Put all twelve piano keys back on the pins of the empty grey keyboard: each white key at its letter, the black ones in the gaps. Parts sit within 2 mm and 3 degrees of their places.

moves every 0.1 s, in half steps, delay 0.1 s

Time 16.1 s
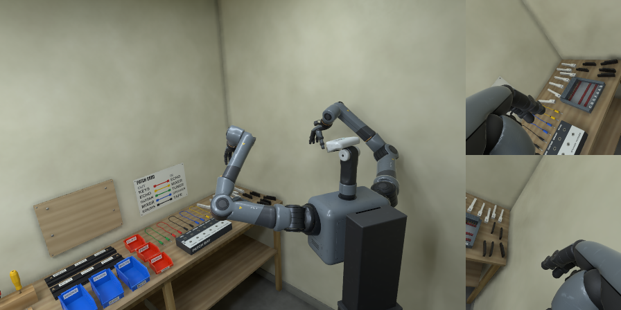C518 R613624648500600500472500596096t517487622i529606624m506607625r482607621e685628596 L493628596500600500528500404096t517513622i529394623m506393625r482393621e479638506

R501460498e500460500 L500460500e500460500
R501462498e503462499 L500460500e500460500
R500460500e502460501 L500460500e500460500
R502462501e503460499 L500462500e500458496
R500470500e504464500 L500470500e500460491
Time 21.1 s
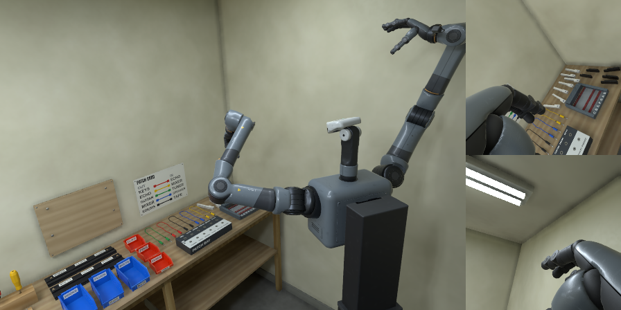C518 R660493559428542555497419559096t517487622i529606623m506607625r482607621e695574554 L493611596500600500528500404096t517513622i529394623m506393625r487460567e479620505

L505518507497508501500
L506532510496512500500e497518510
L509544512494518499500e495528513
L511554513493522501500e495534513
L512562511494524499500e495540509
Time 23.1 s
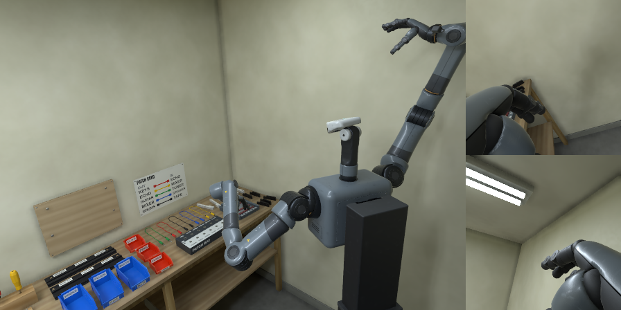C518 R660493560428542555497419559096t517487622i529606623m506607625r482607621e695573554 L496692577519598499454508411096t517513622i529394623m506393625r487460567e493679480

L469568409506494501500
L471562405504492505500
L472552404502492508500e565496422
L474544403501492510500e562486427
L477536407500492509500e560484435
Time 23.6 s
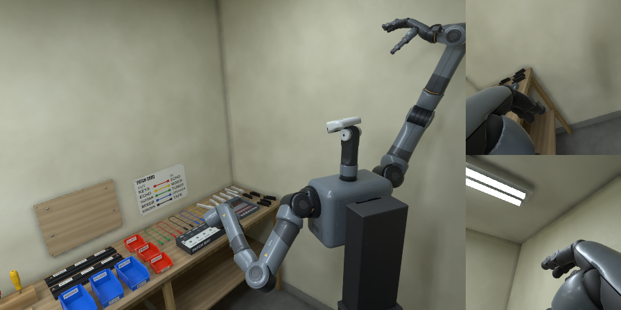C518 R660493560428542555497419559096t517487622i529606623m506607625r482607621e695573554 L486710548513599506460511409096t517513622i529394623m506393625r487460567e516683452

L479530410499492511500e557482445
L482524418497494510500e550480452
L485516429495494509500e542480462
L488512440495494509500e536480470
L491508451496496507500
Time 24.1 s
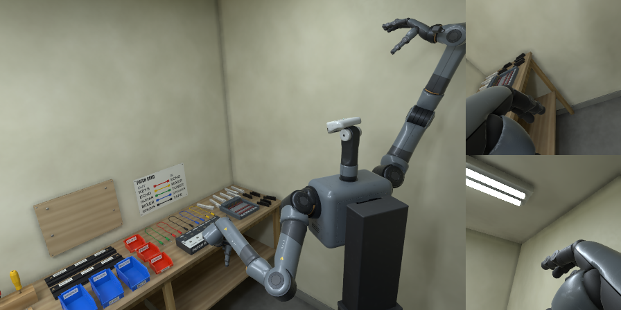C518 R660493559428542555497419559096t517487622i529606623m506607625r482607621e695574554 L481716527504600505465506406096t517513622i529394623m506393625r487460567e529678440

L495506465497498505500
L497502480
L498500495499500502500
L498500499
hold
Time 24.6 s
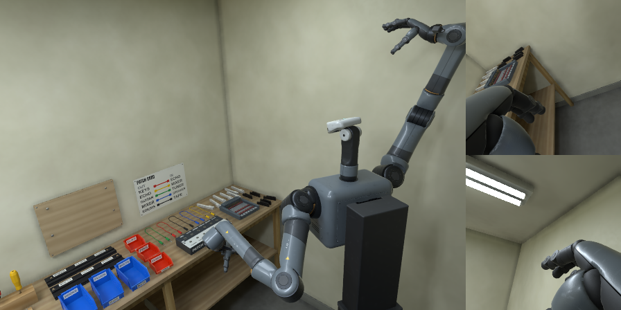C518 R660493559428542555497419559096t517487622i529606623m506607625r482607621e695574554 L481717522501600504466504406096t517513622i529394623m506393625r487460567e533677438

hold
hold
B500500506
B500500518
B500500533
B500500547
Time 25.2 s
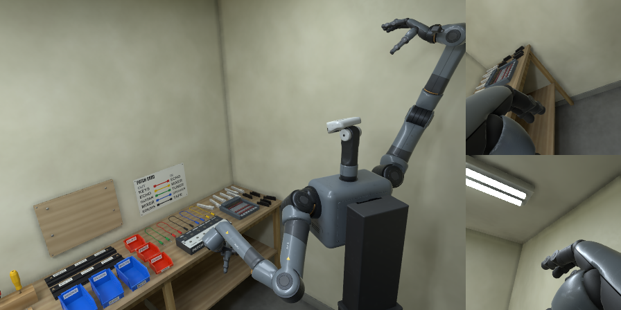C518 R659493561426542553495419558096t517487622i529606623m506607625r482607621e693574558 L480717518501600503469504405096t517513622i529394623m506393625r487460567e535677434

R496500502 L498502499 B500500557
B500500565
R497500500500498500500 L500500497 B500500570
B500500574
B500500576
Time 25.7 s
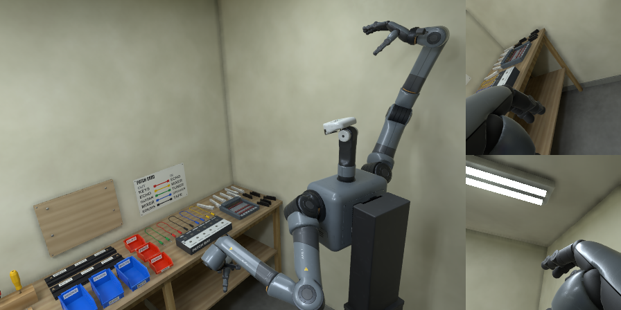C518 R642493571416542534482419556096t517487622i529606623m506607625r482607621e675574577 L479717487500600504492504400096t517513622i529394623m506393625r487460567e553677418

B500500574
B500500569
B500500561
R502500499 B500500551
B500500540
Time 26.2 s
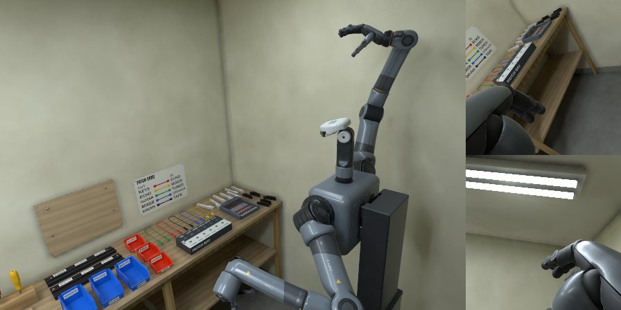C518 R622493577410542511468419549096t517487622i529606623m506607625r482607621e654574591 L486717454499600504518504402096t517513622i529394623m506393625r487460567e574677407

L501500502 B500500527
R503500501 B500500514
R503500501500502500500 L499498503 B505500503
L499498503 B517500499
B533500499
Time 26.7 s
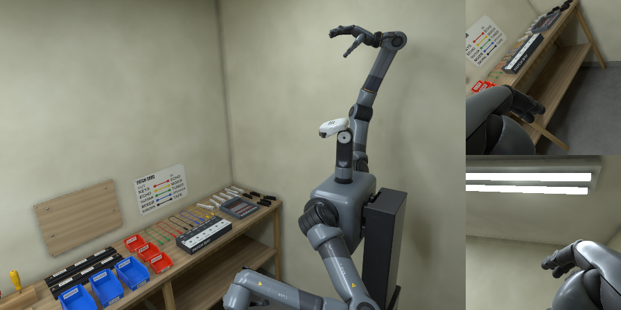C518 R617493578410542505465419547096t517487622i529606623m506607625r482607621e648574593 L489717446499600504525504403096t517513622i529394623m506393625r487460567e579677406

B545500500
B552500500
B551500500
B545500501
R516498487 B533500501
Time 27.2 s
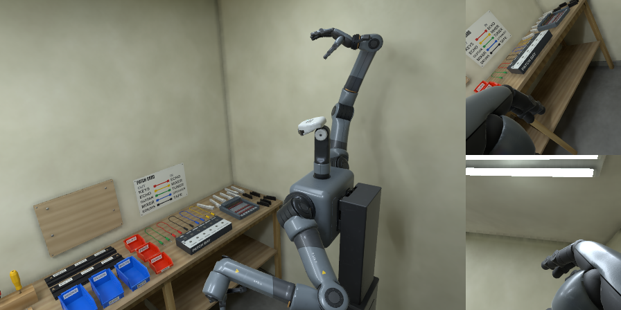C518 R594493597410543505464420548096t517487622i529606623m506607625r482607621e627574611 L467717464500600503525503403096t517513622i529394623m506393625r487460567e557677424

B516500500
B505500497
R519498484501500502500 B505500490
B512500480
L495502507 B518499470
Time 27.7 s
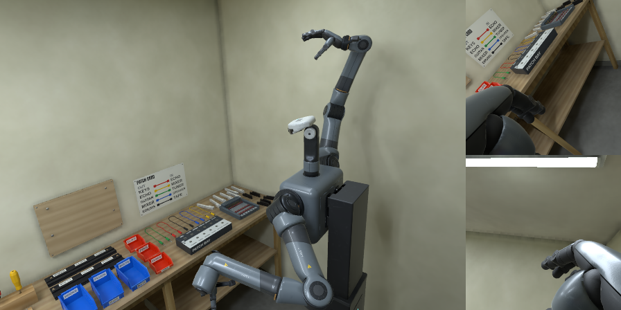C518 R594492598409542507466419547096t517487622i529606623m506607625r482607621e624574614 L463716469499600504523504403096t517513622i529394623m506393625r487460567e550677429

B524499461
B530499454
R499500505 B535498448
B539498440
L503498500 B543497435
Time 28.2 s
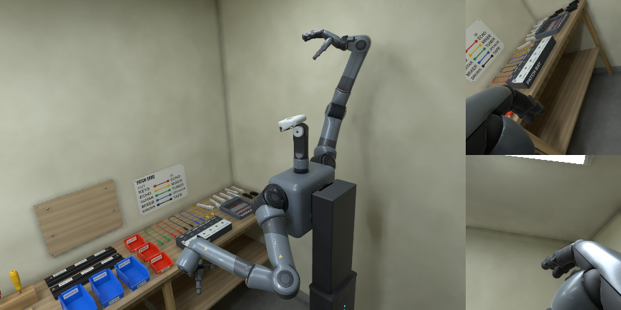C518 R593493607412542520473419552096t517487622i529606623m506607625r482607621e628574617 L446717498500600504509504400096t517513622i529394623m506393625r487460567e529677443

B546497431
B549497426
B551496423
L499500504 B552496420
B552496420
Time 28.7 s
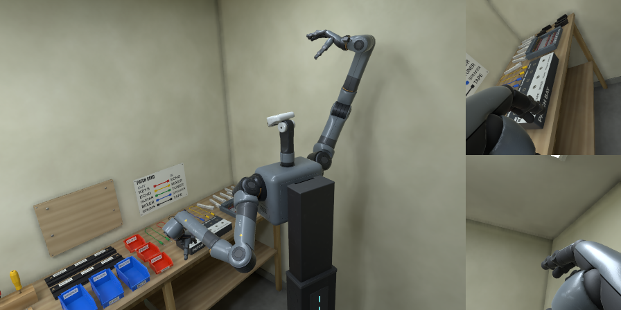C518 R600493621422542546490419558096t517487622i529606623m506607625r482607621e638574620 L427717562501600504478504402096t517513622i529394623m506393625r487460567e486677489

B553496420
B552496421
B552496422
B549496426
B546496430
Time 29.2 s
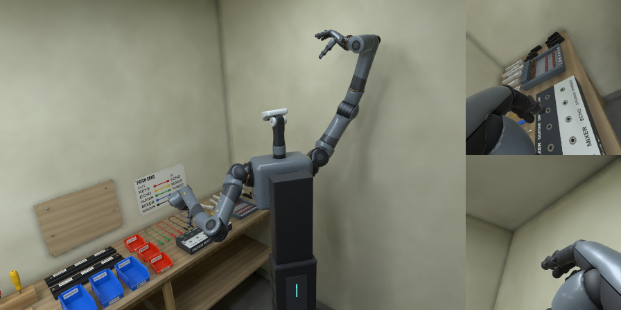C518 R612493633439542567508419558096t517487622i529606623m506607625r482607621e647574621 L429717628502600503450504413096t517513622i529394623m506393625r487460567e463677541

B544497435
B540497442
B535498448
L501498496 B530498454
B526498462
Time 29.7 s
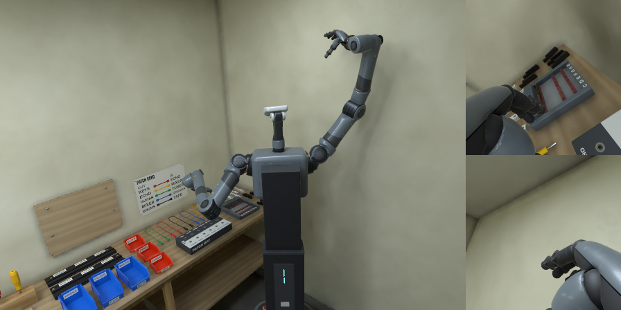C518 R623493640456542579521419555096t517487622i529606623m506607625r482607621e653574620 L443717677502600502431503427096t517513622i529394623m506393625r487460567e457677582

L498500496 B520499470
L498500496 B514499480
B508499488
R498500494 L498498494
hold
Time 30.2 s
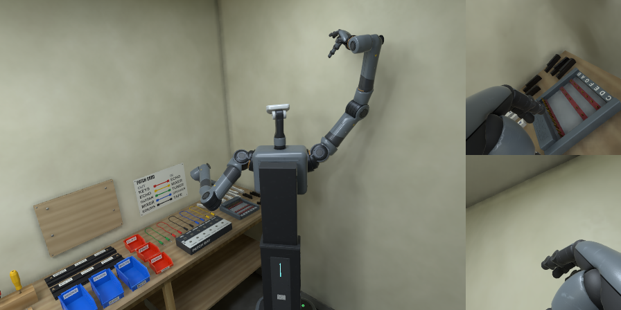C518 R628493642463542583526419553096t517487622i529606623m506607625r482607621e656574620 L451717694503600502425503433096t517513622i529394623m506393625r487460567e457677595

L498500496
hold
hold
hold
hold
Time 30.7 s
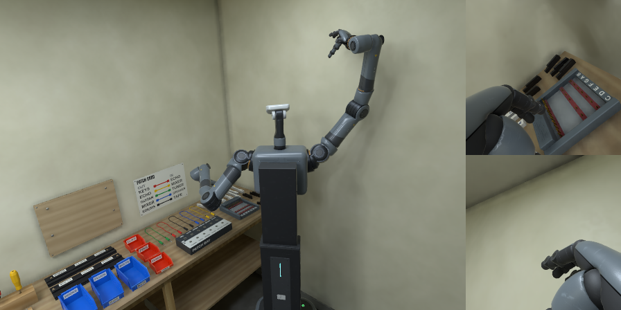C518 R627493641463542583526419553096t517487622i529606623m506607625r482607621e656574620 L451717693503600503425504433096t517513622i529394623m506393625r487460567e457677595

hold
hold
hold
B500500500 E502504
E512524
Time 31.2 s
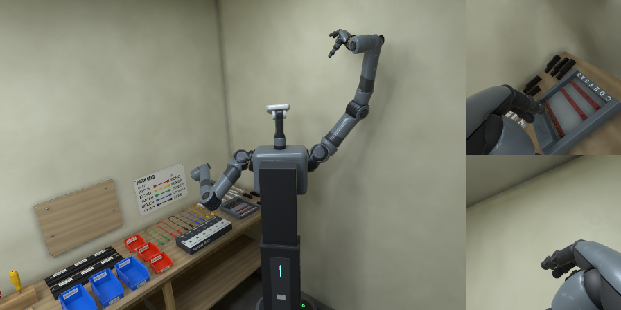C518 R627493641463542583526419553096t517487622i529606623m506607625r482607621e656574619 L451717694503600503425504434096t517513622i529394623m506393625r487460567e457677595

E528555
E544586
E553605
E554606
E544587
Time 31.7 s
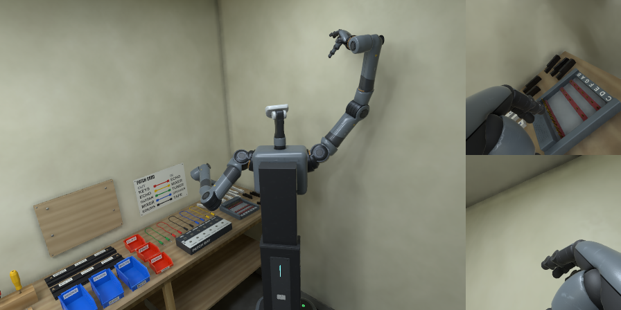C518 R627493641463542583526419553096t517487622i529606623m506607625r482607621e656574619 L451717694503600502425504434096t517513622i529394623m506393625r487460567e457677595

E527554
hold
hold
hold
hold
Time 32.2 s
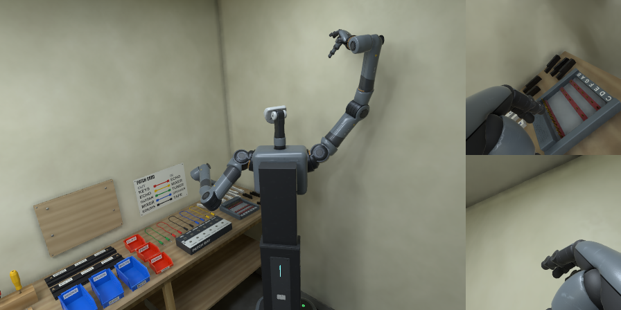C518 R627493641463542583526419553096t517487622i529606623m506607625r482607621e656574619 L451717694503600502425504434096t517513622i529394623m506393625r487460567e457677595

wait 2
L503506516t500497501i500503501m500503500
L505512535t500492502i499508501m500509500
L507520559t500488502i499511501m500512500
L509526579t500490501i499512500m500512500
L510530590t500489500i499511500m500512500
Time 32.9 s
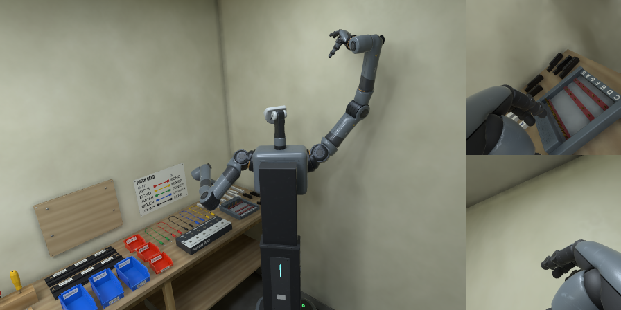C518 R627493641463542583526419553096t517487622i529606623m506607625r482607621e656574619 L453720703503600502425504434084t517504624i528404625m506403625r487460567e452680605

L510532594t500490500i499512500m500512500
L512532595t500490500i499512500m500512500
L513532593t500489500i499511500m500512500
L513532593t500490500i499506500m500511500
L512532595t500491500i500505500m500505500
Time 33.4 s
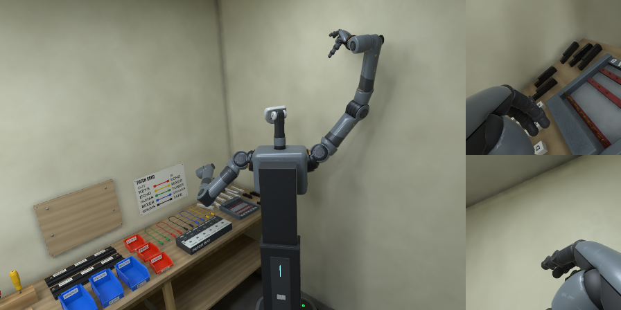C518 R627493641463542583526419553096t517487622i529606623m506607625r482607621e656574619 L456729729503600502425503434051t517489624i526422625m506421625r487460567e447685629

L513532593t500499500
L513536593t501487498i499510499m500508498r500500498
L512544584t500498500i500502500m500502500r500500501
L510550571502498501500t500490498i500505499m500505499r500500499
L507548542t499503500i500497500m500497501r500500501
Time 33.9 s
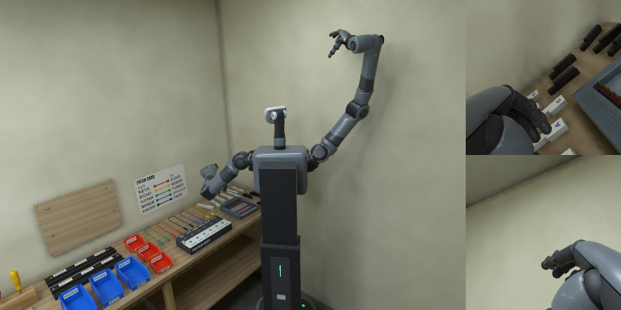C518 R627493641463542583526419553096t517487622i529606623m506607625r482607621e656574619 L458738751503600502425503434032t518477623i526429624m506429624r487460566e449688649

L503540516
L502524501
L501508498
hold
hold
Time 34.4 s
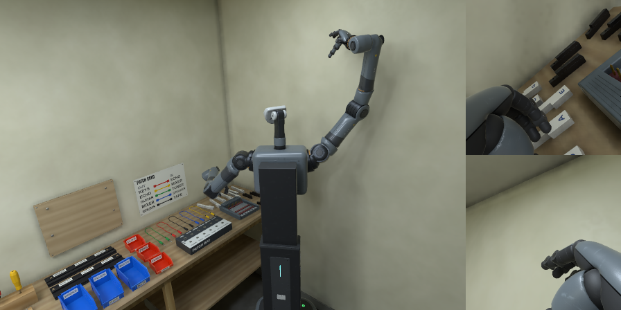C518 R627493641463542583526419553096t517487622i529606623m506607625r482607621e656574619 L459747757503600502426504433037t517480623i526427624m506427625r487460567e452689655

hold
L498514499t500499500
L495530496t501490499i500504500m500505499r500500499
L495536496t500498500i500501500m500502500r500500501
L495534496t501493499i500503500m500504499r500500499
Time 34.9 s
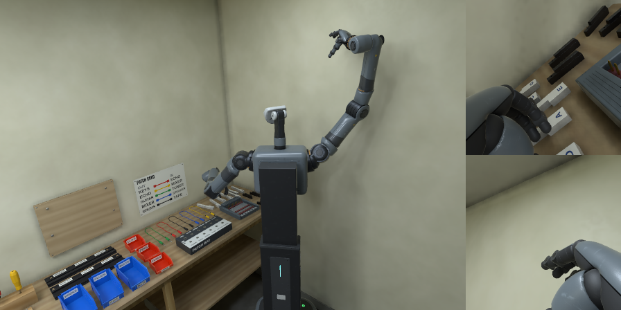C518 R627493641463542583526419553096t517487622i529606623m506607625r482607621e656574619 L458751756503600502426503433031t517476623i526428624m506429624r487460566e454690656

L496530499t501483495i499509498m500509497r500500498
L500524500t500502500i500501500m500500501r500499500
L502518501m500497501r500500501
L500514500t499512503
L499516497t499511503
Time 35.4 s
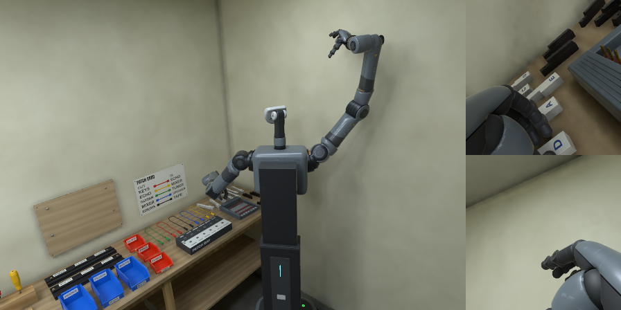C518 R628493641463542583526419553096t517487622i529606623m506607625r482607621e656574619 L458756756502600503426504433024t518471622i526431624m506430624r487460566e455691657

hold
Lt500501500
hold
Lt500498500
hold
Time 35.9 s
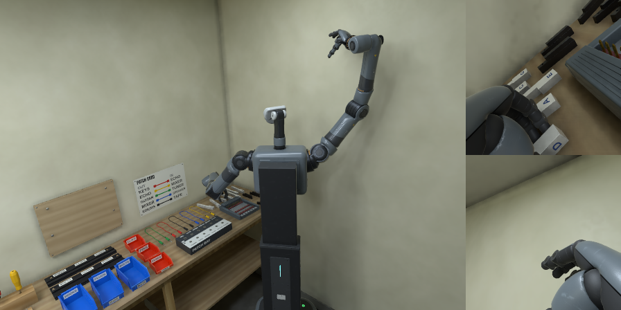C518 R627493641463542583526419553096t517487622i529606623m506607625r482607621e656574619 L458759756503600502426504433032t517478623i526430624m506429624r487460567e455692657

L501498498
hold
hold
hold
L501498498
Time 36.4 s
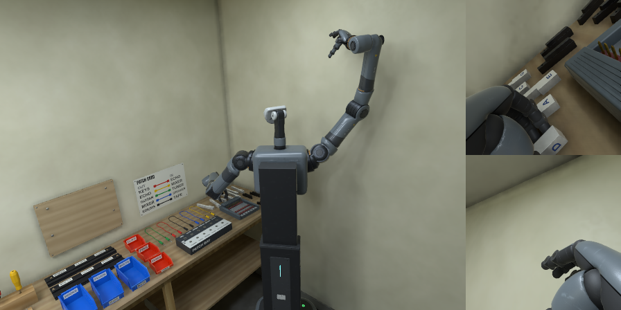C518 R627493641463542583526419553096t517487622i529606623m506607625r482607621e656574619 L458758756503600502426504433031t517477624i526430624m506429624r487460567e455692657

hold
Lt500494500i500504500m500505500
hold
L499500502
Lt500495500i500504500m500505500
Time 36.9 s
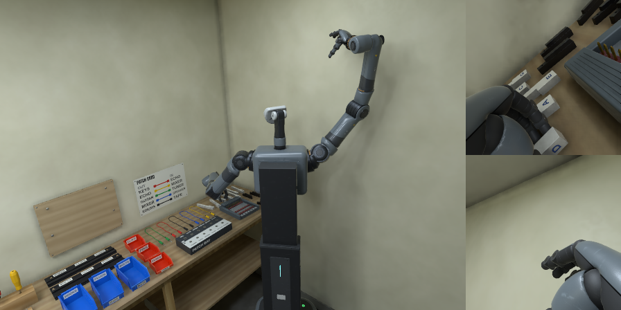C518 R627493641463542583526419553096t517487622i529606623m506607625r482607621e656574619 L458758755503600502426503433024t517473624i525432624m506432624r487460567e455692656

Lt500495500i500504500m500505500
Lt500495500i500504500m500505500
Lt500500499i500499500m500505500
Lt500498499i500501500m500501500
L500490500t501487496i500505498m500504497r500500499
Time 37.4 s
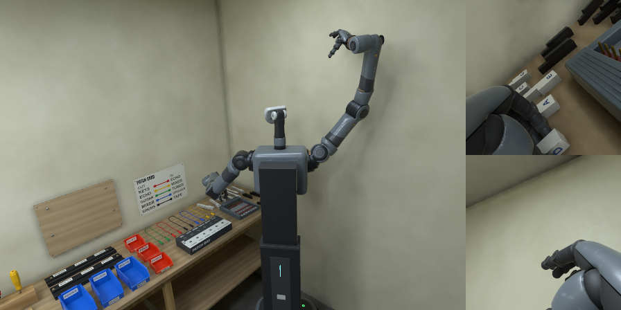C518 R627493641463542583526419553096t517487622i529606623m506607625r482607621e656574619 L458758756503600502426504433016t517469624i525436625m506438625r487460567e455692657

L500474500t502476492i499511497m500508496r500500497
L501450496t503471489i499514496m500512494
L503426491i499513496m500513494r500500497
L515418473t504474489i499514495r500500497
L529428451m500514494r500500497
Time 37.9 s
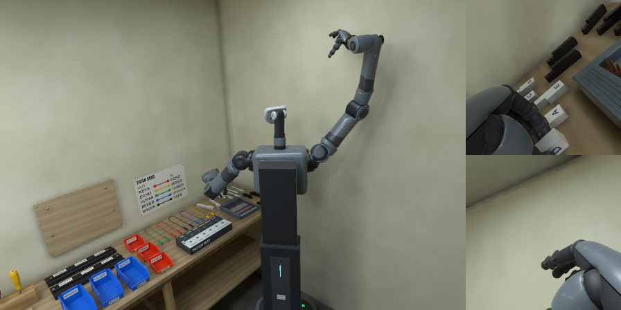C518 R627493641463542583526419553096t517487622i529606623m506607625r482607621e656574619 L459745754502600503426504433012t516466623i525437625m506438624r487460563e451689651

L540450431r500500497
L546474419
L550490414r500500497
L553498412
L553500412500498500500
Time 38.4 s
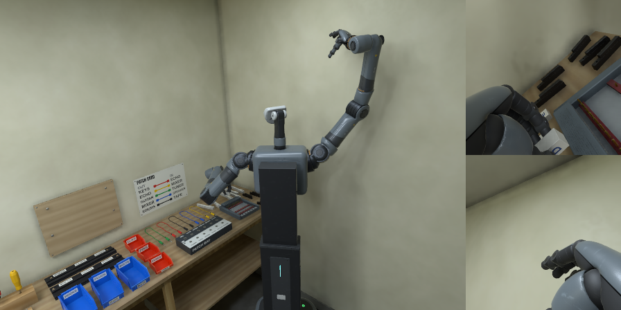C518 R627493641463542583526419553096t517487622i529606623m506607625r482607621e656574619 L469736737502600503426503433012t516466623i525437624m506438624r487460560e450688633

L553500412t505474489r500499499e526496412
L552500414
L550502414
L550510415r500499499
L548518421
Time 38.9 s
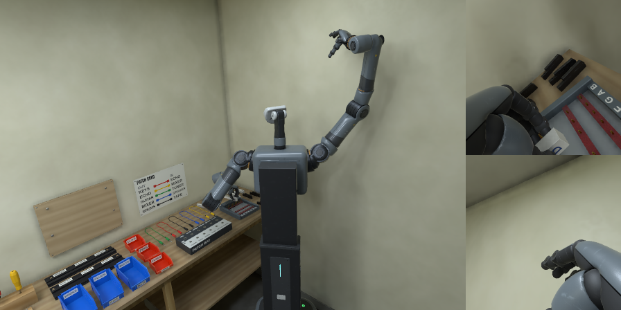C518 R627493641463542583526419553096t517487622i529606623m506607625r482607621e656574619 L485736710502600503426503432012t517466623i525437624m506439624r487459557e458685604

L538528439
L520534465
L509530486
L501516498498498499500
hold
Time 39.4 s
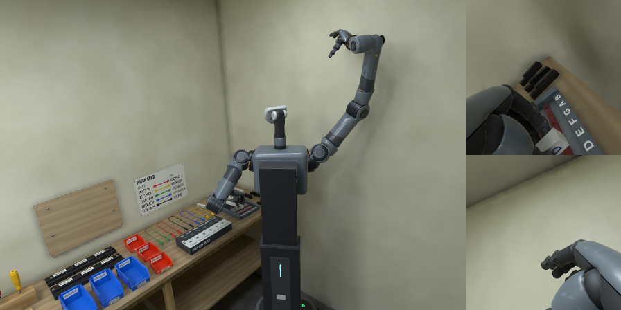C518 R628493641463542583526419553096t517487622i529606623m506607625r482607621e656574619 L492743699502600503426503432012t517466623i525437624m506439624r487458557e462683596

L500500500500500500500
hold
hold
hold
hold
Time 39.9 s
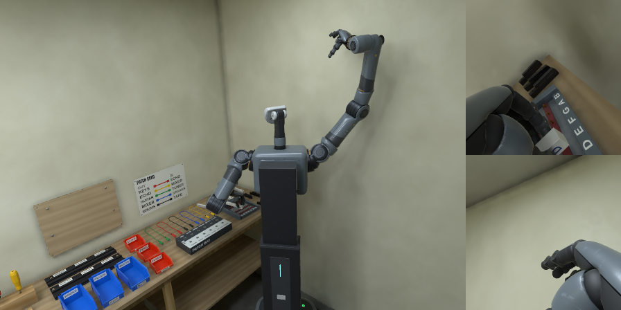C518 R627493641463542583526419553096t517487622i529606623m506607625r482607621e656574619 L492744699502600503427503432012t517466623i525437624m506439624r487458557e463683596

L499502502
hold
hold
hold
L500482500
L496466505
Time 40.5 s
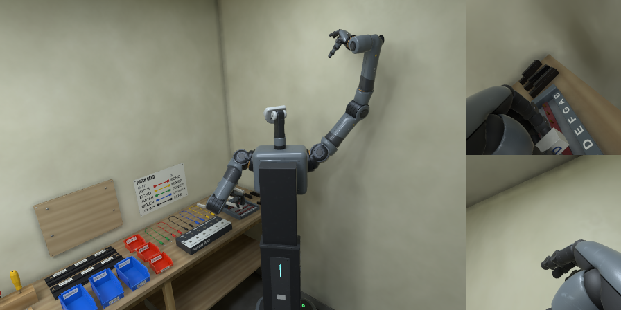C518 R627493641463542583526419553096t517487622i529606623m506607625r482607621e656574619 L492744699502600503427503432012t517466623i525437624m506439624r487458557e463683596

L482464530
L466472558e475520551
L455486576502502501500e472526571
L450496585e471524579
L447498588502502501500
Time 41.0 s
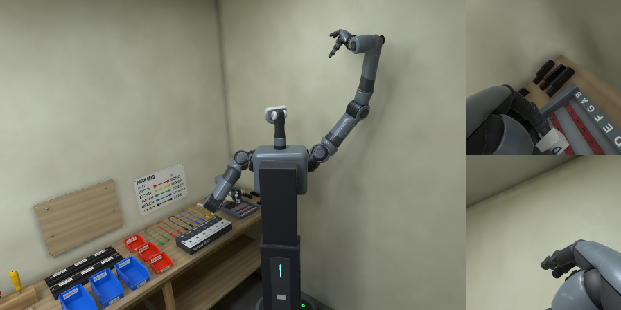C518 R627493641463542583526419553096t517487622i529606623m506607625r482607621e656574619 L484737712502600503426504433012t517466623i525437624m506439624r487458557e456687610

L450498586
L450500585502502501500
L450500585504502501500
L450502585
L451510583
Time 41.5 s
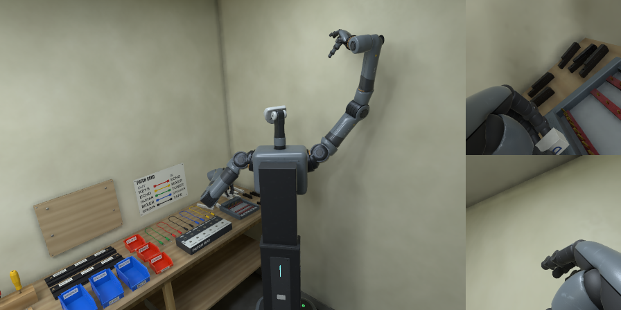C518 R627493641463542583526419553096t517487622i529606623m506607625r482607621e656574619 L470737736502600505425505434012t517466623i525437624m506439624r487458557e450689634

L455530578504502501500
L463552566
L475570542
L489580520
L496570505
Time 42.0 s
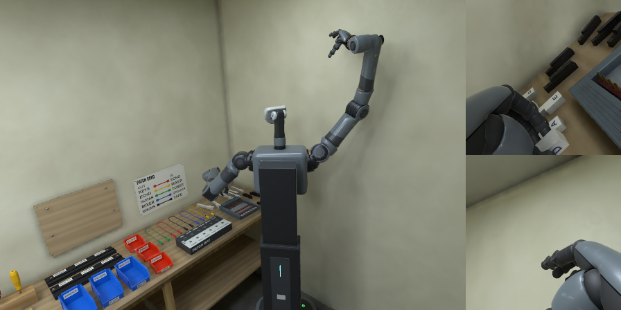C518 R627493641463542583526419553096t517487622i529606623m506607625r482607621e656574619 L460749753502600506424505435012t517466623i525437624m506439624r487458557e453691650

L500548500
L501524498
hold
L501500498t503475490m500514493r500499500
hold
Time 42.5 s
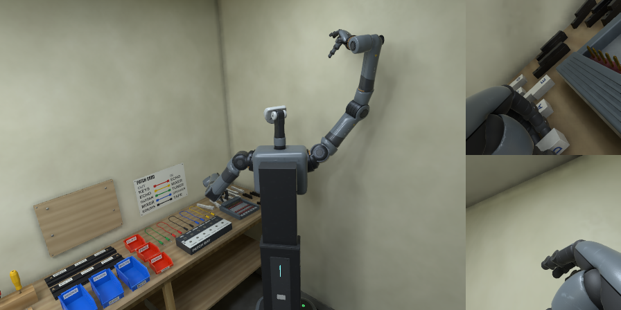C518 R627493641463542583526419553096t517487622i529606623m506607625r482607621e656574619 L460758753502600506424505435012t518466623i525437624m506439624r487458557e455692652

Lt502481493i499510497m500511495
L500498500t501493498i500503499m500504499
Lt500501500i500499500m500499500r500501500
L500496500t500501500m500498500
L500494500t500501500i500498500m500498500
L500482500t500501500i500498500m500498500
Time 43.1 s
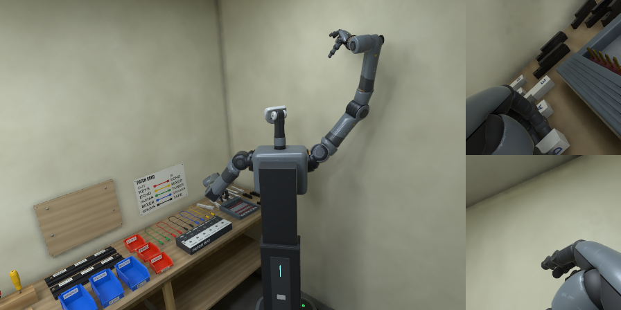C518 R627493641463542583526419553096t517487622i529606623m506607625r482607621e656574619 L460757753501600506424505435017t518469624i525435624m506436625r487458557e455692651

L502466501t500506500i501494500m500495500r500500502
L506444506t500512500i501490500m500491500r500501505
L515432513498498499500t499510500i501492500r500502506
L533442532496498499500i500497500r500502506
L551470549494498498500m500498500r500501505
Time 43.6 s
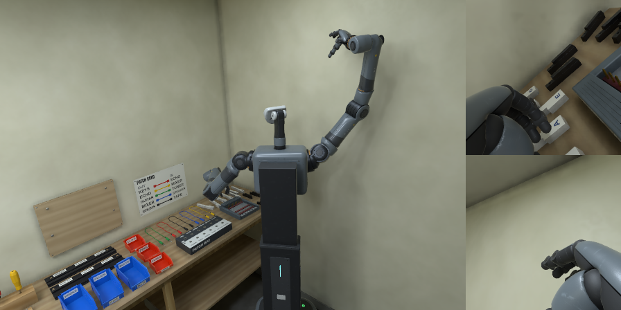C518 R627493641463542583526419553096t517487622i529606623m506607625r482607621e656574619 L462745755502600506425505434036t517479624i526426624m506428625r487460562e452690651

L550510551496498499500
L537544540498496499500
L522550522498498499500r500499501
L506540506
L499520497r500500501
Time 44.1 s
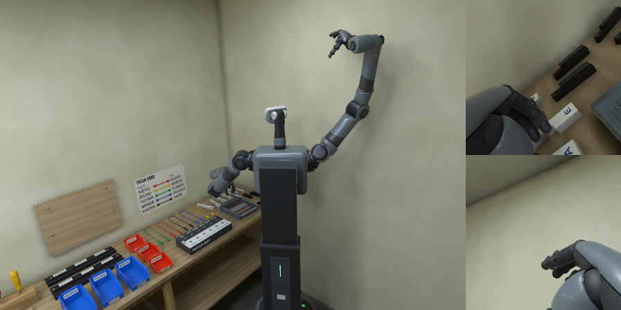C518 R628493642463542583526419553096t517487622i529606623m506607625r482607621e656574619 L472751765502600502426503432037t517480624i526427624m506427625r487460566e457692662

hold
L501500498
hold
L501502503t500497500i500502500m500503500
L499514502t500495500i500504500m500505500
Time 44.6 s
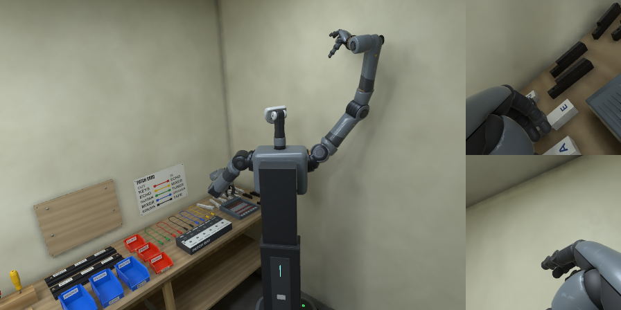C518 R627493641463542583526419553096t517487622i529606623m506607625r482607621e656574619 L472753765502600503426504432036t517480624i526427624m506427625r487460567e458692662

L498526499t500495500i500504500m500505500
L498528499t500496500i500504500m500505500
L500522500t500496500i500504500m500505500
L500514500t500496500i500504500m500505500
Lt500496500i500504500m500505500
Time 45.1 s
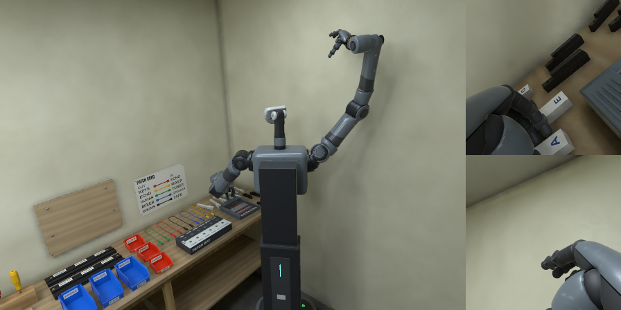C518 R627493641463542583526419553096t517487622i529606623m506607625r482607621e656574619 L472759765503600502426504432022t517473624i525434624m506435625r487460567e460693663

Lt500496500i500504500m500506500
Lt500501500i500504500m500500499
Li500502500
L500498500t501488497i500504499m500506498r500500499
L500484500t502476493i499508497m500512496r500500497
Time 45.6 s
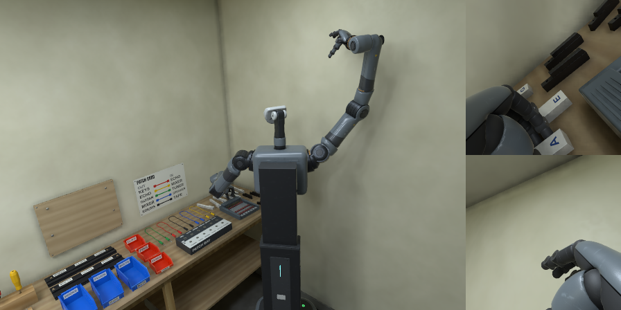C518 R627493641463542583526419553096t517487622i529606623m506607625r482607621e656574619 L472759765502600503426504432019t517473624i525437625m506437624r487460567e460693663

L501464498t503469488i499512495m500515494
L504438495t503471489i499513495r500500497
L508420488m500515493r500500497
L521422469r500500497
L536436451r500500497
